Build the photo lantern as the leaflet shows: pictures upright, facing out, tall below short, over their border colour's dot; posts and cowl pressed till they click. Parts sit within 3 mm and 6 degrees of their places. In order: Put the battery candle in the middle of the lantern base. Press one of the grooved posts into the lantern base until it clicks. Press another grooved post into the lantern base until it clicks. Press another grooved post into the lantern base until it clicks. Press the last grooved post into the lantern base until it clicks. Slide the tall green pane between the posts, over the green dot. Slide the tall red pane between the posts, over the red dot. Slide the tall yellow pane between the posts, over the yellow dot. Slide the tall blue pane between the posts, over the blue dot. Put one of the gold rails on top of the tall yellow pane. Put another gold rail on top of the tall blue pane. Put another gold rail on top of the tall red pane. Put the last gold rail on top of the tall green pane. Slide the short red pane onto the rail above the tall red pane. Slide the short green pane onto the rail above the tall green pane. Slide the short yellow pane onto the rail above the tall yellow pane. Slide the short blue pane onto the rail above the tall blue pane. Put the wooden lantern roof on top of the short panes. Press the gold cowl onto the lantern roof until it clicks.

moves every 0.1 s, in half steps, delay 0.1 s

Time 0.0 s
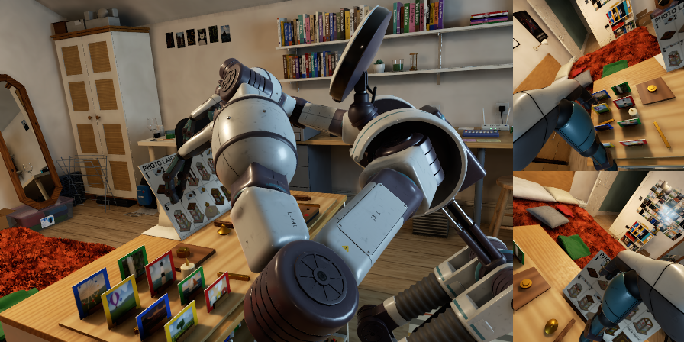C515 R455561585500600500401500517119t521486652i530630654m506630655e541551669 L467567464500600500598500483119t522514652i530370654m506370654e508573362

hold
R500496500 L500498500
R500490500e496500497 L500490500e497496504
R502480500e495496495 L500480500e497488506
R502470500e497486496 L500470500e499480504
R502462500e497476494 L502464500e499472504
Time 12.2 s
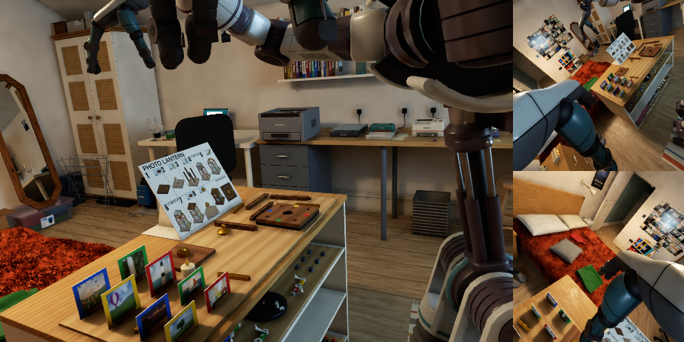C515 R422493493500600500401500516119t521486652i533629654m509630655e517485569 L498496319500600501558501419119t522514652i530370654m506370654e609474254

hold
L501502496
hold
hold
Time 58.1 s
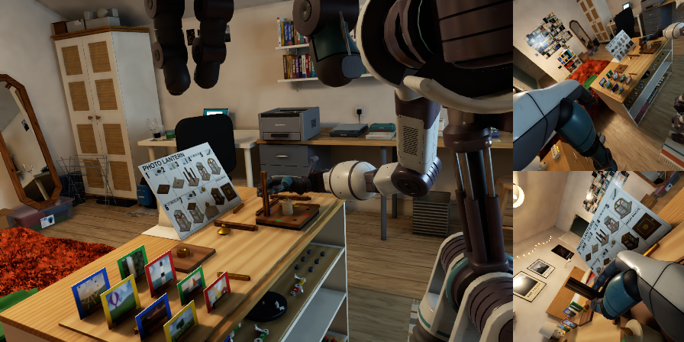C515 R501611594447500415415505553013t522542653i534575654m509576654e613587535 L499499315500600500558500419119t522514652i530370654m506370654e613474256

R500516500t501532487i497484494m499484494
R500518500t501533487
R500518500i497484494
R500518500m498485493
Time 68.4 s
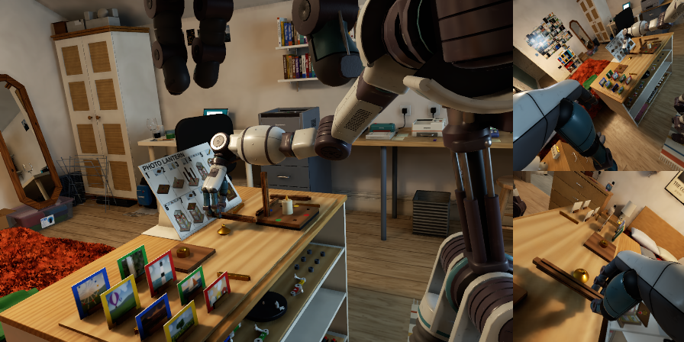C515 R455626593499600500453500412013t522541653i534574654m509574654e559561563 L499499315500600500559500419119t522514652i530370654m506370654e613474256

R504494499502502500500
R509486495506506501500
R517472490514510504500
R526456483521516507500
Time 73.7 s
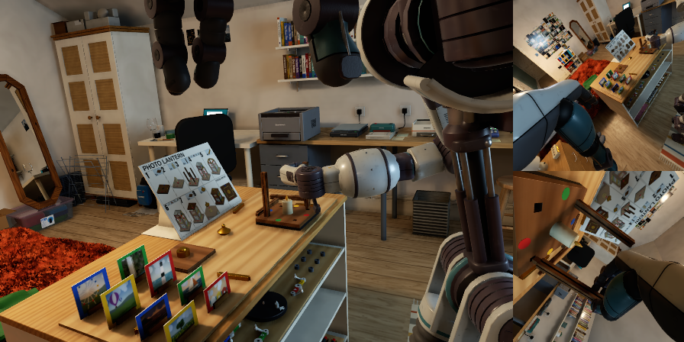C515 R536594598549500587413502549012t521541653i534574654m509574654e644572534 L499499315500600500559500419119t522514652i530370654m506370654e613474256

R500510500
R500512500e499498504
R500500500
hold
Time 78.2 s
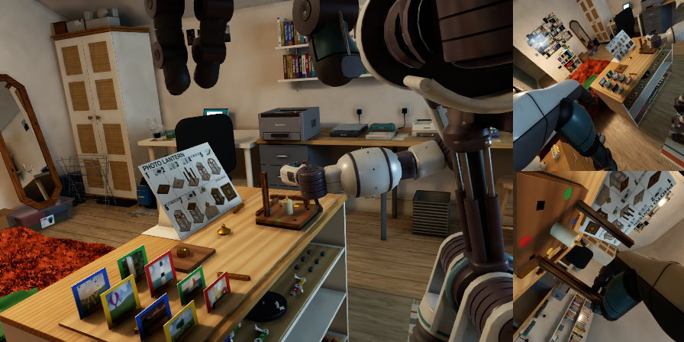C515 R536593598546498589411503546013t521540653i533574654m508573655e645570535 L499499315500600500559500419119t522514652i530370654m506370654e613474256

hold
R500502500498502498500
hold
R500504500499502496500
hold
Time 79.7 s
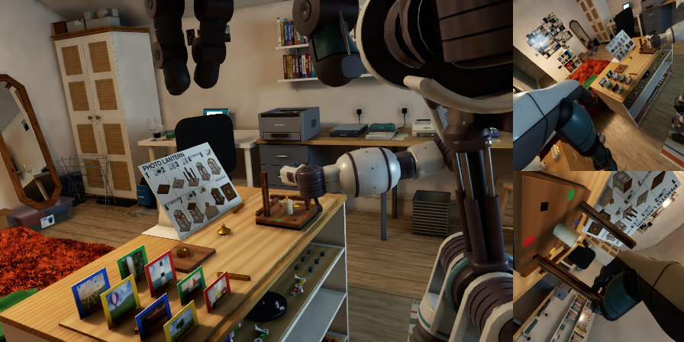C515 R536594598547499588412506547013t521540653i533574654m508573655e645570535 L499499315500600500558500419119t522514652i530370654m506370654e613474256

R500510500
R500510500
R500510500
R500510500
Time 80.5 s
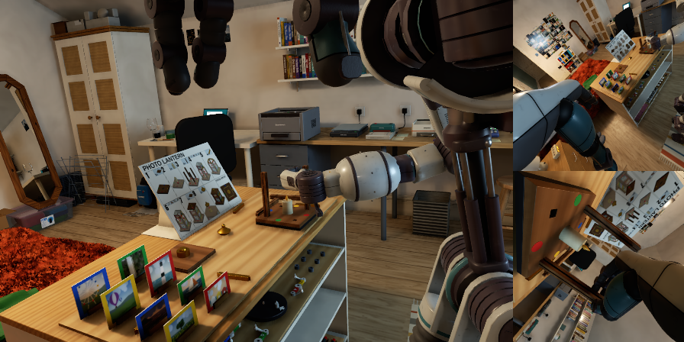C515 R536598598547498588412506547013t520540653i533574654m508573655e644572534 L499499315500600500559501419119t522514652i530370654m506370654e613474256

R500500500
hold
hold
hold
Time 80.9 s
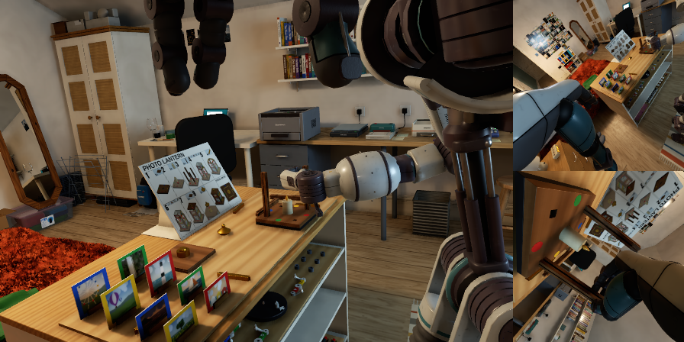C515 R536598598547498588412506547013t521540653i533574654m508573655e644572534 L499499315500600500558500419119t522514652i530370654m506370654e613474256

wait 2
R500506500t504521493i498489496m500490495
R500512500t506531489i497484494m499485493
R500516500t506533487i497483493m499484492
R502518500
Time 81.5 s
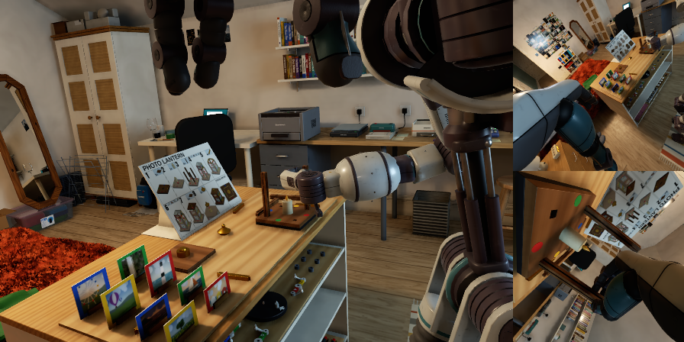C515 R536598598547498588412506547012t520540653i533574654m509572655e644572533 L499499315500600500559501419119t522514652i530370654m506370654e613474256

R502518500t508533487
hold
Rt507534486i499484494m499484492
hold
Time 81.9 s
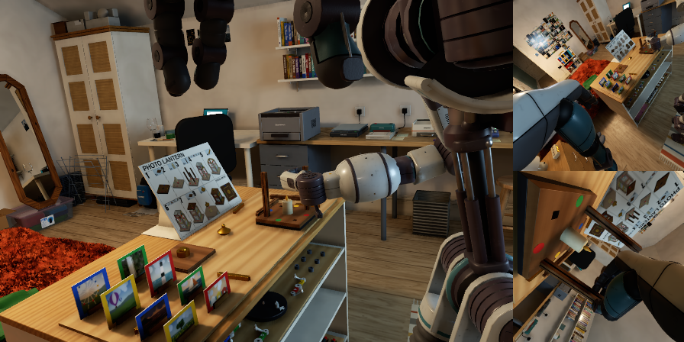C515 R536599598547498588412505547012t518541653i532573654m509572654e644572533 L499500315500600500559501419119t522514652i530370654m506370654e613474256

hold
R500506498
R500498498
R500494500
R500492500
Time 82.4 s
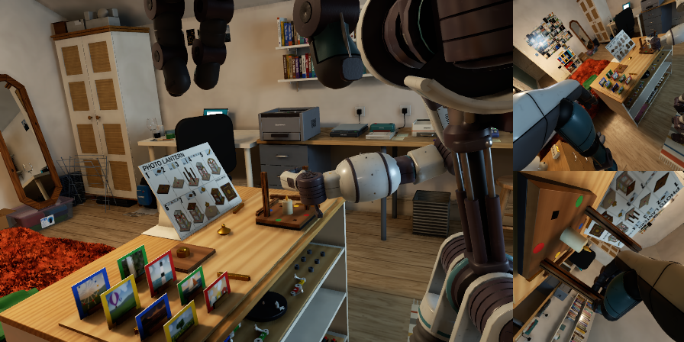C515 R536598598547498588412505547012t519541653i534574654m509572655e644572533 L499499315500600500558500419119t522514652i530370654m506370654e613474256

hold
hold
Rt504533487
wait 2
R499496496t501518494i498492497m499491496
Rt500501500i500500501m500499500
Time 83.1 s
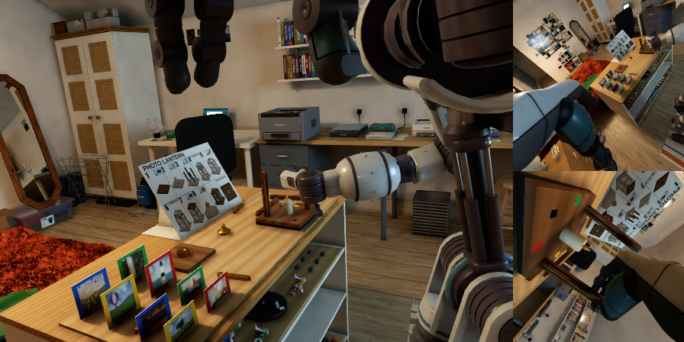C515 R536598598547499588412506547012t520541653i534574654m509572654e644572533 L499499316500600500559500419119t522514652i530370654m506370654e613474256

Rt500499500i500501500m500501500
hold
Rt499500499i500501499m500501499
hold
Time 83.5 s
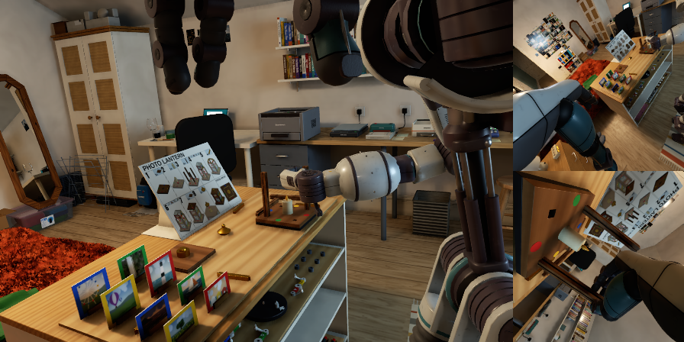C515 R536597598547499588412506547016t521538653i534575655m509574655e644572533 L499499315500600500559501419119t522514652i530370654m506370654e613474256

Rt500496500i500505500m500505500
R500502498t500492500i500508500m500510500
R497502492
R490500483t501497500m500505500
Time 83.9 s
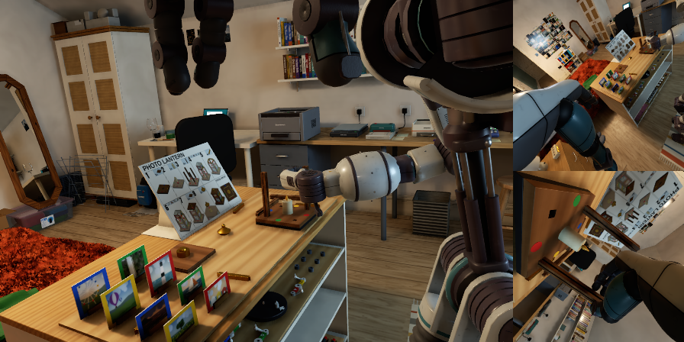C515 R536597598547498588412506547025t521534653i534580654m509580655e644572533 L499499315500600500559500419119t522514652i530370654m506370654e613474256

R484498472498500502500
R477492465496500503500e483518492
R478478471489502507500e482514498
R480460485482502512500
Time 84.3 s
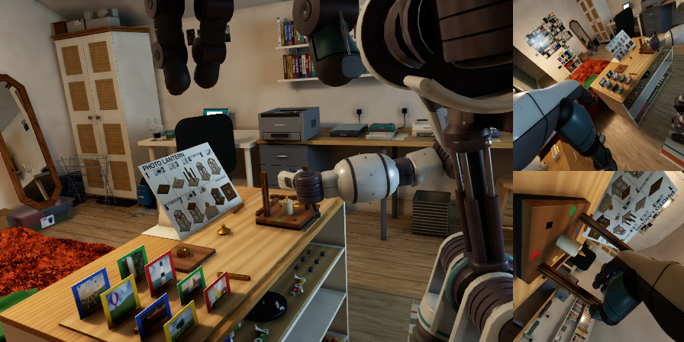C515 R533597592547500588412506547032t521531653i534584654m509584654e642575531 L499499315500600500558500419119t522514652i530370654m506370654e613474256

R483446504474502515500
R485436518467502520500
R484440532465500521500e487494518
R480454542465500521500e483494522
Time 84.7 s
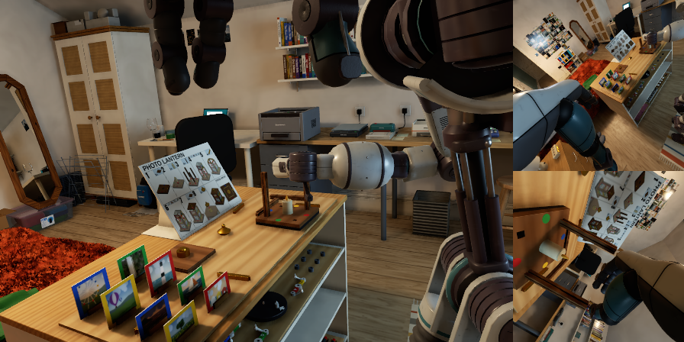C515 R529588592547520586412505547032t521531653i534584654m509584654e639576532 L499499315500600500558500419119t522514652i530370654m506370654e613474256

R475470553467502520500
R472484561467502522500
R469496562465500521500
R469500562465500521500
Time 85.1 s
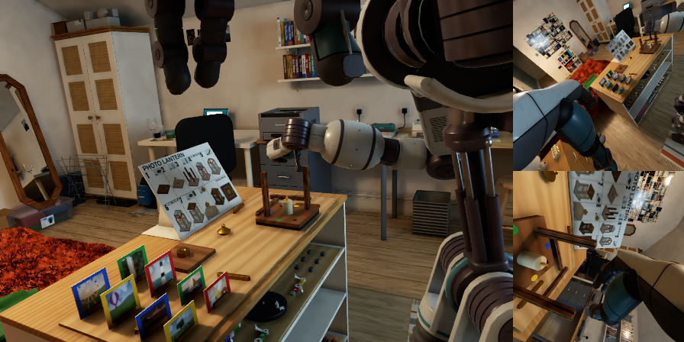C515 R524582602543546578412504547032t521531653i534584654m509584654e634576536 L499499315500600500559501419119t522514652i530370654m506370654e613474256

R474512559465500521500
R477526553467502522500
R479538550467502522500
R481546548467500522500
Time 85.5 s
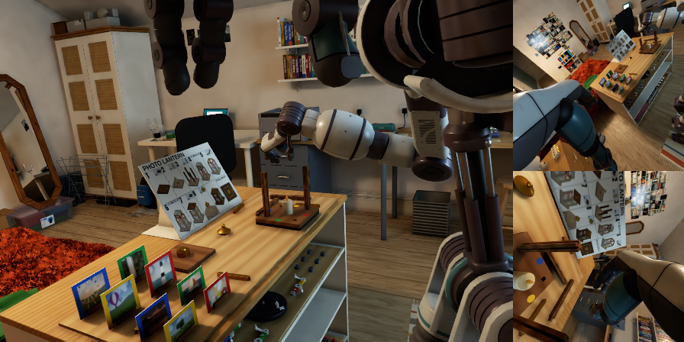C515 R518586613535569563412503547032t521531653i534584654m509584654e627578539 L499499315500600500558500419119t522514652i530370654m506370654e613474256

R482550546465500521500
R482550546465500521500
R482550546465500521500
R483550548467502522500
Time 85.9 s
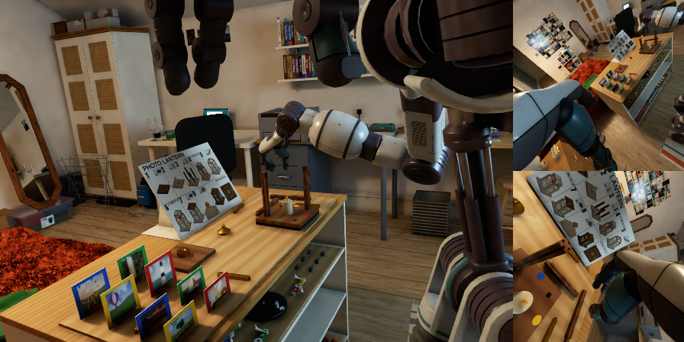C515 R514596621525587543412502547032t521531653i534584654m509584654e621580540 L499499315500600500559501419119t522514652i530370654m506370654e613474256

R484552546467502522500
R483552548467502522500
R484554546467500522500
R484554546469500520500
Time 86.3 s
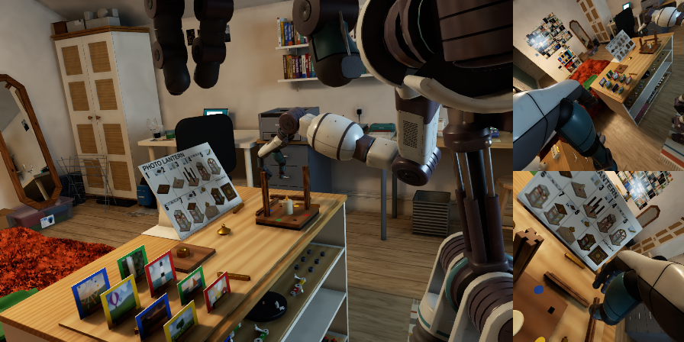C515 R510607630512597521412500548032t521531653i534584654m509584654e614580542 L499499315500600500558501419119t522514652i530370654m506370654e613474256

R487558537474500517500
R490558527480502513500
R494550513489502507500
R497534506496500503500
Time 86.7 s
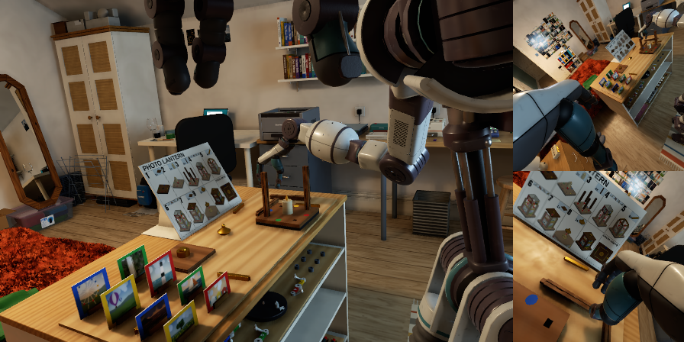C515 R506618637500600501413499548032t521531653i534584654m509584654e607580545 L499499316500600500558501419119t522514652i530370654m506370654e613474256

R500516500
R502506500
hold
hold
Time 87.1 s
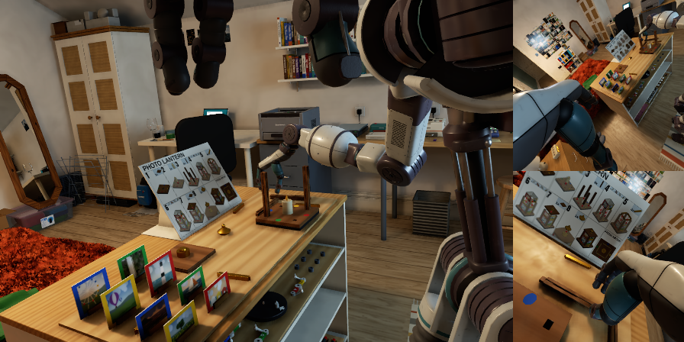C515 R506622638498600499413499549032t521531653i534584654m509584654e605581545 L499499315500600500558501419119t522514652i530370654m506370654e613474256

hold
R498508500
R498516498502500498500
R500530498
R500538500
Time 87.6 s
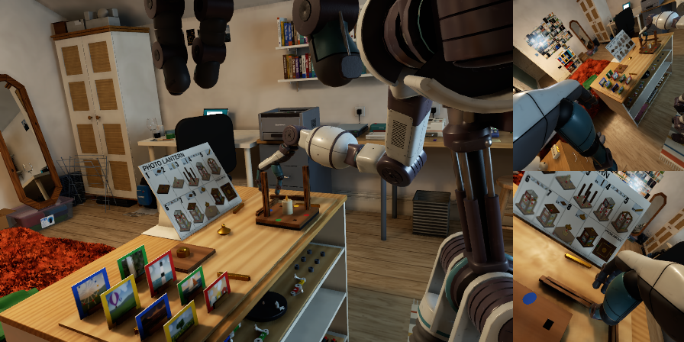C515 R506624638499600500413499548032t521531653i534584654m509584654e605581545 L499499315500600500559500419119t522514652i530370654m506370654e613474256

R500546500
R498544500
R500534500
R500520500
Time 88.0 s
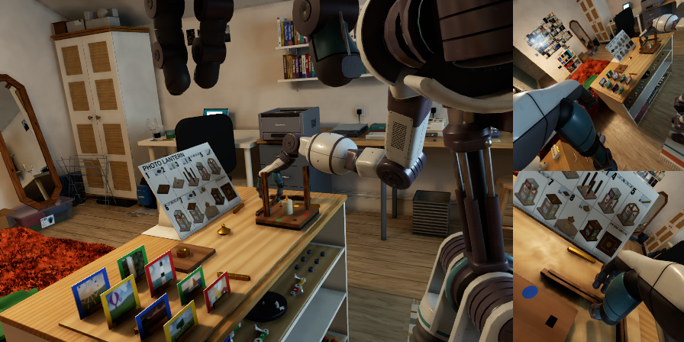C515 R506632638499600500413499549032t521531653i534584654m509584654e604583543 L499499315500600500558500419119t522514652i530370654m506370654e613474256

R500508500502500500500
hold
hold
hold
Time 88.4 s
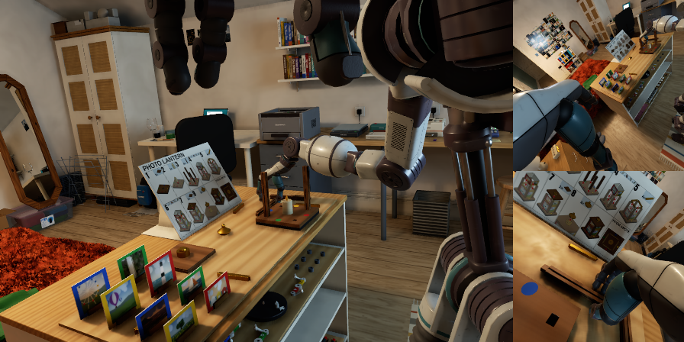C515 R506635638499600501413499548032t521531653i534584654m509584654e604583542 L499499315500600500558501419119t522514652i530370654m506370654e613474256

Rt500501500m500498500
Rt500504500i499496500m500495500
Rm500495500
Rt500504500i500496500m500495500
Rt500503500i500496500m500495500
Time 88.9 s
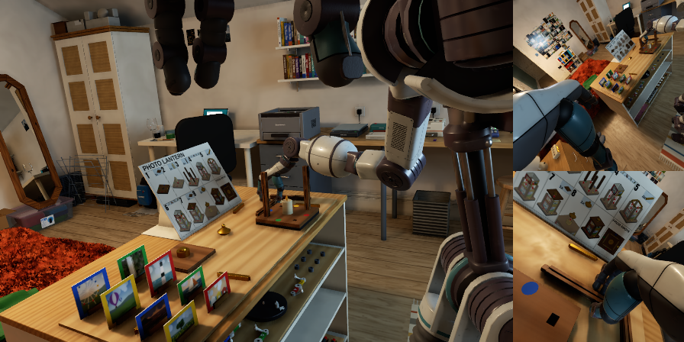C515 R506635638499600501413499548026t522534653i533581654m509580655e604583542 L499499315500600500558501419119t522514652i530370654m506370654e613474256

Rt500503500i500496500m500495500
Rt500503500i500496500m500495500
Rt500503500i500496500m500495500
Rt500499500i500496500m500500499
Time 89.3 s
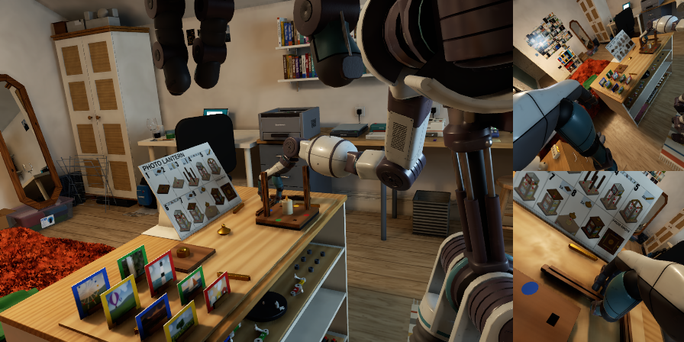C515 R506635638499600501413499548017t522538653i534576654m509575655e604583542 L499499315500600500558501419119t522514652i530370654m506370654e613474256

Ri500496500m500501499
Rt500501500i500501500m500499499
Rt500508498i499499499m500495499
Rt501515496i499496498m500492498
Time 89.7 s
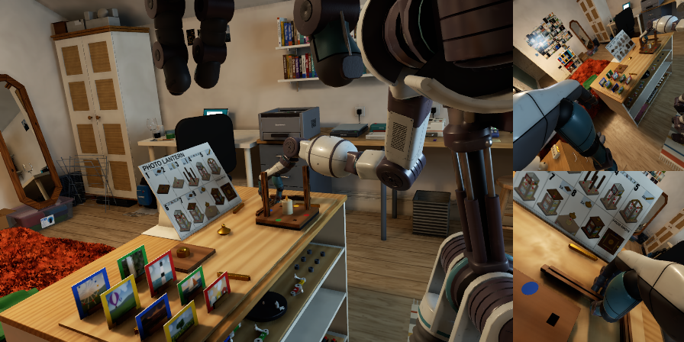C515 R506635638499600501413499548017t522537653i534573655m509574654e604583542 L499499315500600500558501419119t522514652i530370654m506370654e613474256

Rt501518495i499492498m499491497
hold
R500496500
R500488500i499492497
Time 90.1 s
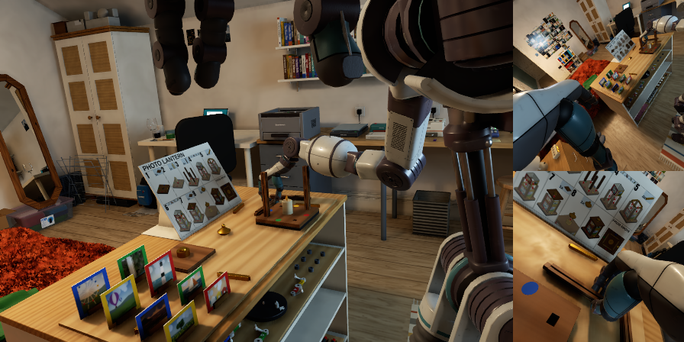C515 R506635638499600501413499548013t522540653i534573654m509572654e604583542 L499499315500600500559501419119t522514652i530370654m506370654e613474256

R500472502
R500460500
R500460500
R500472500
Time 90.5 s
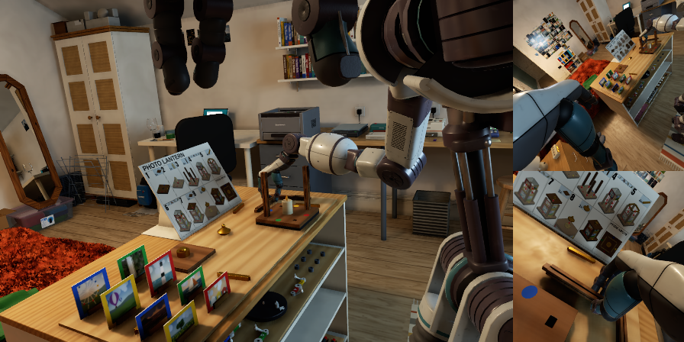C515 R505630638499600501413499549013t522540653i534573654m509572654e605582543 L499499315500600500559500419119t522514652i530370654m506370654e613474256

R500484502
hold
R500500500
hold
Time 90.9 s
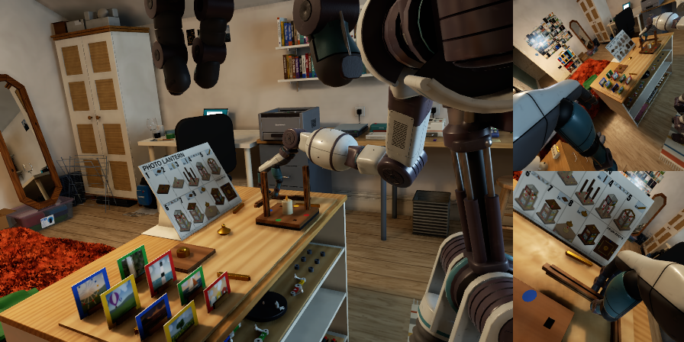C515 R506626638499600501413499548013t522540653i534573654m509572654e606581544 L499499315500600500559500419119t522514652i530370654m506370654e613474256

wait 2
R500498498
R503490496502500498500
R505480495507500495500
R512460487513500492500
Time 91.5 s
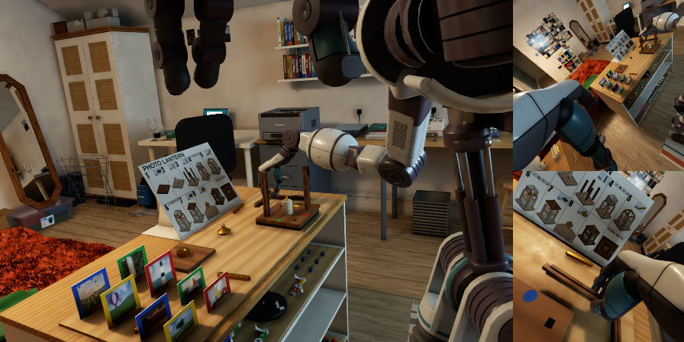C515 R506626637500600501413499548013t522540653i534573654m509572654e606581544 L499499315500600500559500419119t522514652i530370654m506370654e613474256

R519440478520500489500
R524418473528498484500
R526406469533498480500
R529400468533500480500e543486498
